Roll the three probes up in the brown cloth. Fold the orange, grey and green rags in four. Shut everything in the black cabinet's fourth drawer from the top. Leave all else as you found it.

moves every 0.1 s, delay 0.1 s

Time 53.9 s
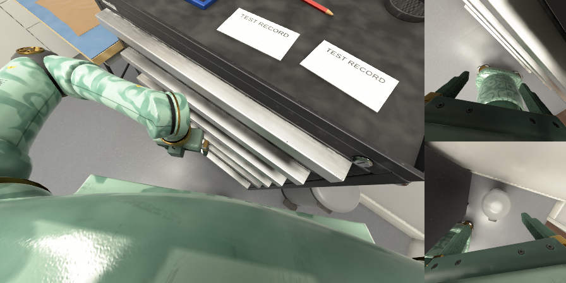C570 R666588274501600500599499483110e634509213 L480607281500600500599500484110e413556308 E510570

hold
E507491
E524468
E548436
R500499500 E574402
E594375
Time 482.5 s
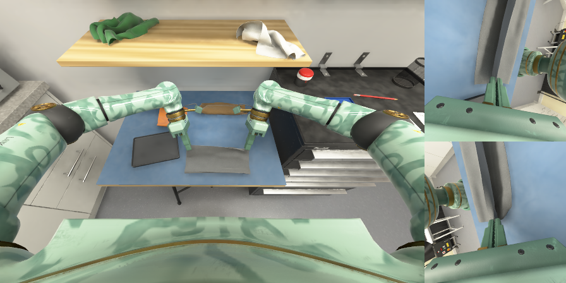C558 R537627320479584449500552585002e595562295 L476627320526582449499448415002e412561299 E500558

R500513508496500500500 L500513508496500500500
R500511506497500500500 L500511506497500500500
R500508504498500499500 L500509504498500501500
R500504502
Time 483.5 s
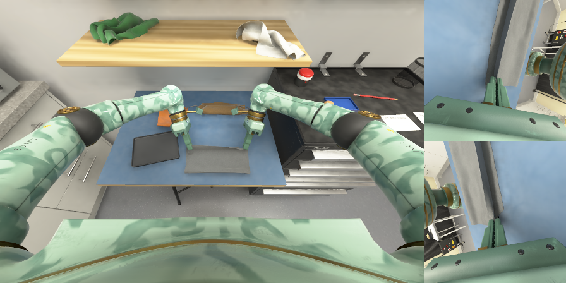C558 R537633323479580444501557582002e586566297 L476633324526579445500443418002e421565300 E500558

R500499500499500501514 L500498501500500500514
R500499501
R500499501500500500505 L500498501500500500505
R500498501 L500498501
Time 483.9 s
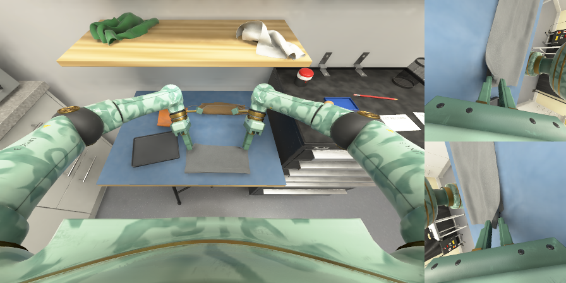C558 R537633324479580444500558582016e585566297 L476633324526579445500443418016e421565300 E500558

R500497500500500500505 L500498500500500500504
R500497500 L500498500
R500498501 L500497501500500500503
R500498501
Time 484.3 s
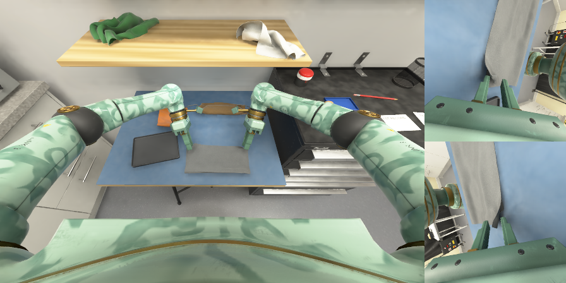C558 R537632324479580444500558582026e585565297 L476632324526579445500443418025e421564301 E500558

hold
hold
R500499499500500500503
hold
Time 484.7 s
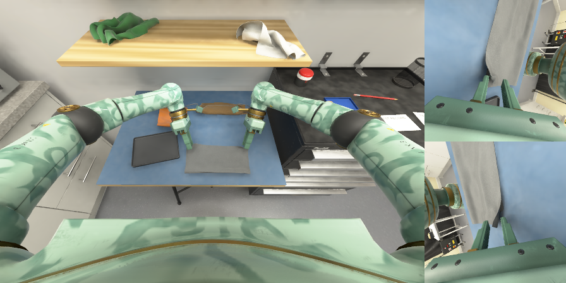C558 R537632325479580444500558582026e585565298 L476632325526579445500443418028e422564301 E500558

hold
hold
hold
R500499500503499499500 L499499499502501501503
R500499499505499499507 L499498499505501502507
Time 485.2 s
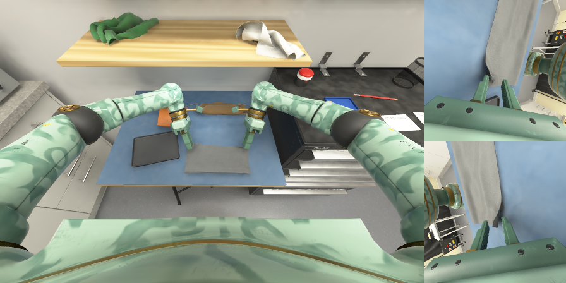C558 R537631325479580444500557582029e585565298 L476632325526579445500443418029e422564301 E500558

R500498498508499499500 L500498499508501502500
R500498498510499498504 L500499499510502503505
R500498499511499497500 L499499499511502503500
R500499499511499497504 L499499499511502503504
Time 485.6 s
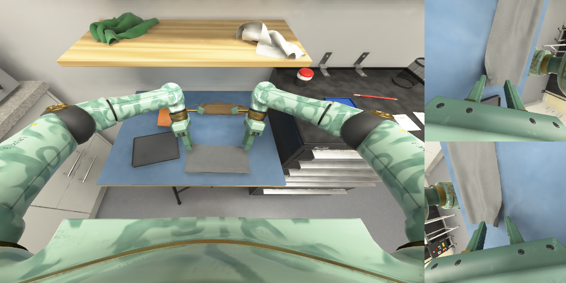C558 R537631324482587454500547588040e590564296 L476631325521586454500453412040e417562300 E500558

R501500499511499498500 L499500499511501503500
R501501499512499499500 L500500499511501502500
R500501498512500499500 L500501498511500501500
R500502498512500499500 L500502498512500500500
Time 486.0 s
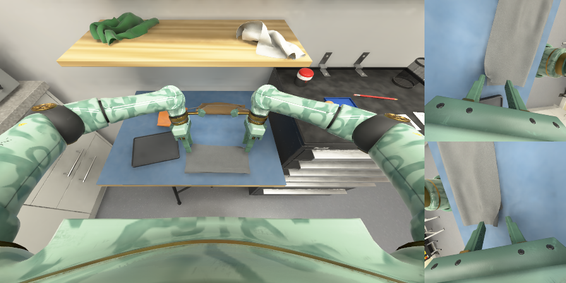C558 R537631324486594470500531595044e596564293 L476631324517593469499468405044e412561299 E500558

R500503498511500500500 L499504498512500500500
R500504498511500501500 L500504498512500500500
R500505498512500500500 L500504498512500500500
R500504499512500500500 L500504499511500500500
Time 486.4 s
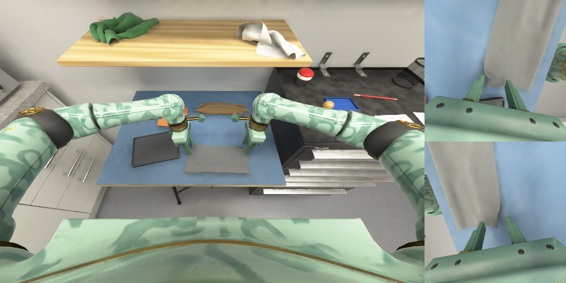C558 R537633323486598486500514599044e601565289 L476633324517598486500486401044e407561296 E500558

R500503500511500500500 L500504500511500500500
R499502503510500500500 L500503503511500500500
R500503509509500500500 L500502509509500500500
R500502515509500500500 L500502515508500500500
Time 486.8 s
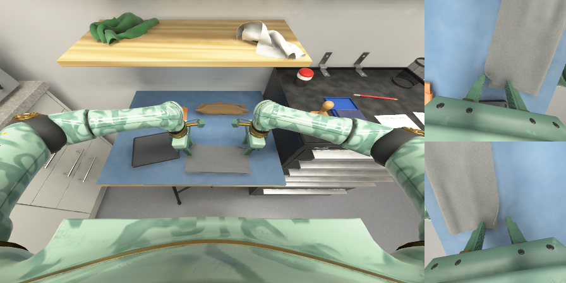C558 R537634324487599502500498600044e604567286 L476635325517599502500502400044e403563294 E500558

R500501518508500500500 L500501518507500500500
R500500518507500500500 L500500518507500500500
R500500517505500500500 L500500517506500500500
R500500517505500500500 L500500516505500500500
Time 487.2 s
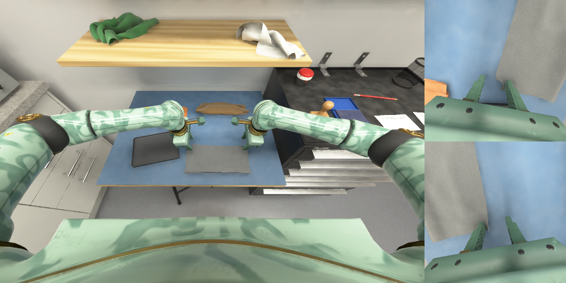C558 R537635332487598512500488599044e604568286 L476635332517598512500512401044e404564294 E500558

R500499513505500501500 L500499512504500500500
R500498507504500501500 L500498508504500500500
R500494502504500500500 L500494503504500500500
R499490500504500500500 L500490500504500500500
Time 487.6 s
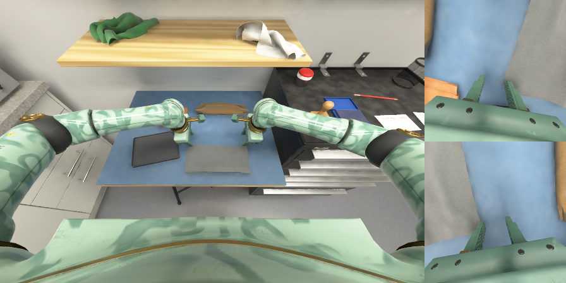C558 R537635337486597518500482598044e603568286 L476635337517597517499518402044e405564294 E500558

R499486499503500500500 L499486499504500500500
R500484499503500500500 L499483499503500500500
R500485498 L499484499502500500500
R500488498502500500500 L500488498502500500500
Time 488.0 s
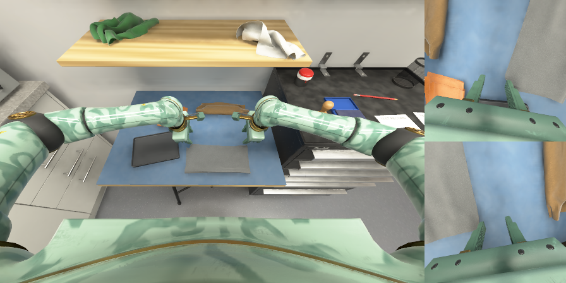C558 R537629336486596523500477597044e605566286 L475629337517596522499523403044e403562294 E500558

R500493499 L500494498
L500498499
R500499499
hold
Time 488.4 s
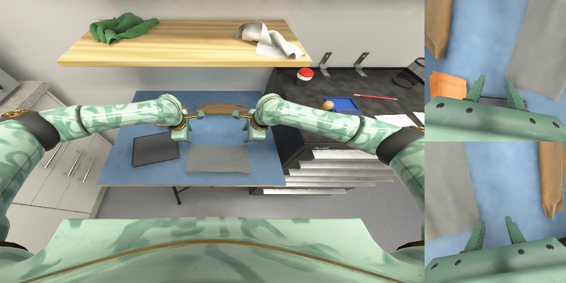C558 R537626336486596524500476597044e606565286 L475627336517596524499524403044e402561294 E500558

hold
R497498494499503500500 L501498499499503500500
R494497487499506500500 L502496500499506500500
R490495480498510501500 L502494500499510501500
R487494475498512501500 L502493499498512501500
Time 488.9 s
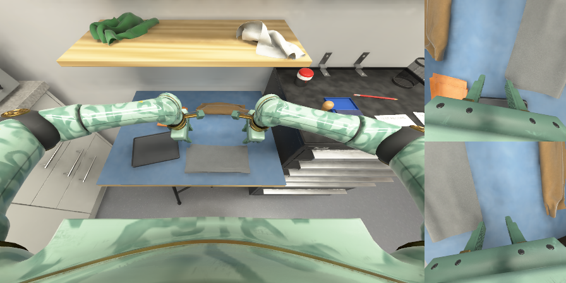C558 R536626333487596524505476597044e606565286 L476626336518596522495523403044e402560294 E500558

R485493473497513501500 L503493499497513501500
R484494474497514501500 L503494499497514502500
R483495476497514501500 L502495499498514502500
R483496477497514501500 L501495499498513501500
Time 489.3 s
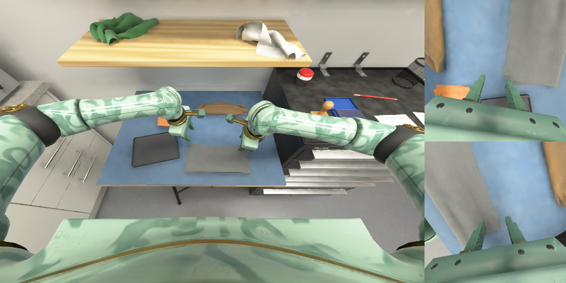C558 R530623323490597523523480595044e604566287 L477623336519597515476519405044e403558296 E500558

R482496479497513501500 L501496498498513501500
R481497481497513501497 L501497498497514501497
R480499483497514501500 L501498498498514502500
R479500484498515501500 L500499498498515502500
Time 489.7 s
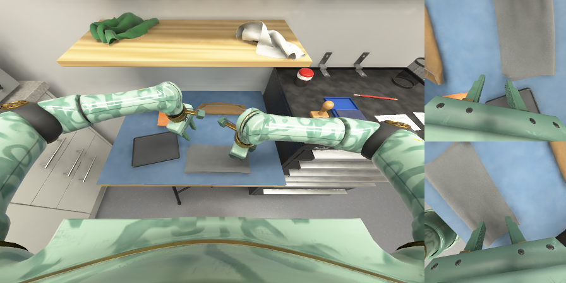C558 R522622314492598521542484589042e597566291 L478622336520598508457515411041e404557297 E500558

R477500485498516501500 L499500497499516502500
R476499487498517502500 L499500497500516502500
R474500487498517502500e472506508 L500500496500516502500
R472501487499517502500 L500500494500517503500
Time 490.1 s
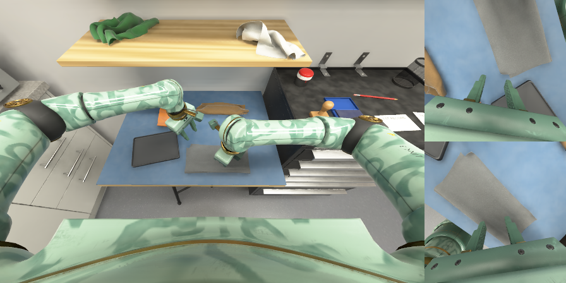C558 R512622308495598519562488577041e587568296 L477622335518598502438513423041e406557298 E500558

R472501488499516501500 L499501493500516503500
R472501489499517501500 L499502493499516502500
R471502491499517502500 L498502493499516502500
R471502491498517502500 L498502492500517502500
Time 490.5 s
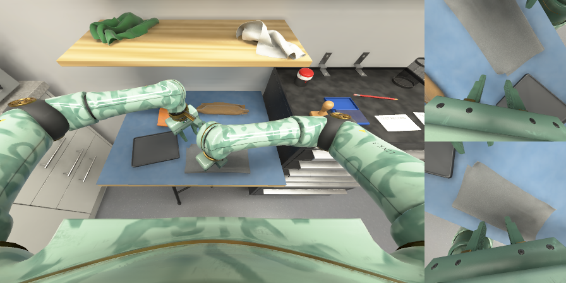C558 R500622303498598519580490559041e573569299 L477622332514599497420510440041e408557299 E500558

R472502493498516502500 L499502491500517503500
R473502495499517502497 L499503491500517503497
R474503497500517502500 L498504492500517502500
R474505498500517502500e473505495 L497506491500517502500
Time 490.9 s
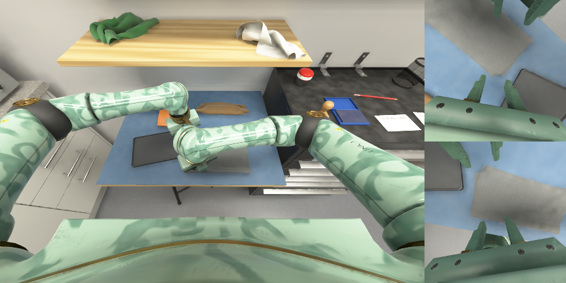C558 R488624301500599517592493538040e560569300 L476624329509599494408506462038e409557299 E500558

R474509500500517502500 L496509490500517502500
R475513501500517502500 L497513489501517502500
R483517501500514502500 L497517492501514501500
R491519500500510502500 L498519496501511501500
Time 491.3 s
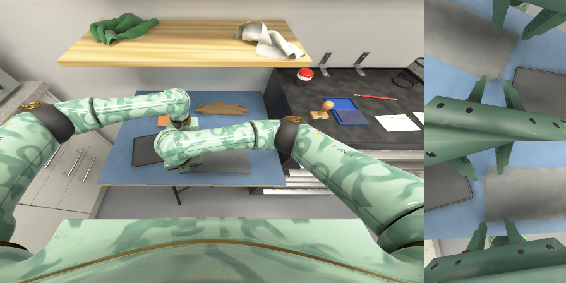C558 R477628301503599516599495513038e548571298 L475628325504600493401503487038e409560298 E500558

R497519500500506501500 L499518498
R499515500500502501500 L500515499500502500500
R500509500 L500509499
L500503500
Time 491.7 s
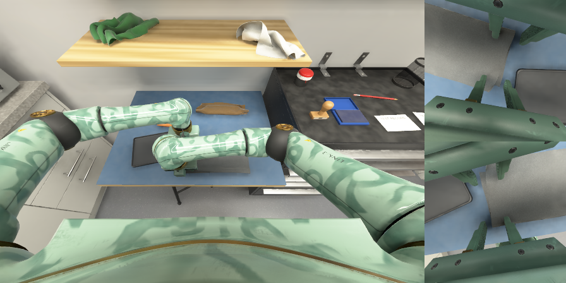C558 R475635301503599515600497503038e545575295 L474635324503600493400503497038e410564297 E500558

hold
hold
hold
R500500499 L500501499
R500501499 L500502499
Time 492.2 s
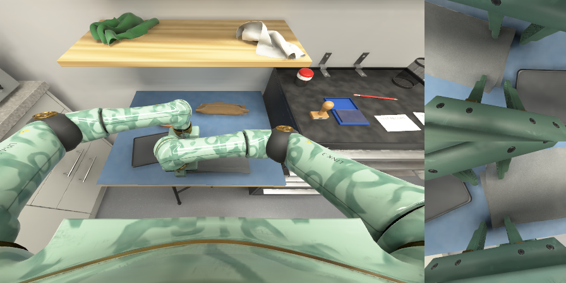C558 R475636301502599515600497503038e545576294 L474636324503600493400503497038e410565296 E500558

R500502500 L500502500
R500502500 L500502500
R500502500 L500502500
R500502499 L500502500
